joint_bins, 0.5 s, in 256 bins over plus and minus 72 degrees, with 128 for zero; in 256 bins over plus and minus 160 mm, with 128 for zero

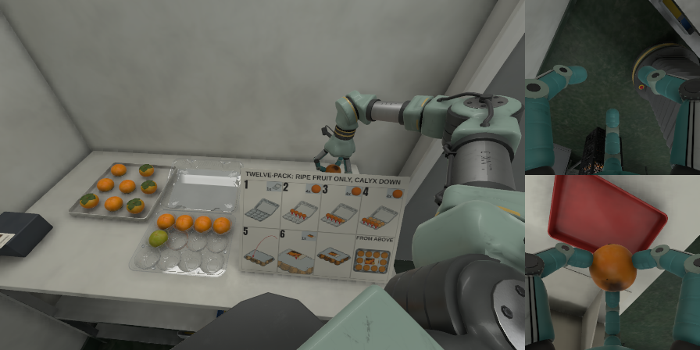R joints 106 73 -123 79 -107 87 -71, 445 -569 120, 0 1 -100, -65 -76 -1, 46, tips 0 -31 134, 26 16 133, -27 16 133. L joints 110 76 -122 106 -116 92 -59, 409 460 140, 0 0 -100, 50 -87 0, 66, tips 0 41 146, 35 -21 146, -35 -20 146. Torso joints 437. Base. Head -33 42. Camera 95 -46 629, 62 -40 -67, -54 -84 0

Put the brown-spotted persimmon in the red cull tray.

126 130 128 127 129 125 126 57 128 128 128 128 128 128 128 128 128 128 128 128 128 128 128 128 119 128 128 128 128 128 128 128 128 128 128 128 128 128 128 128
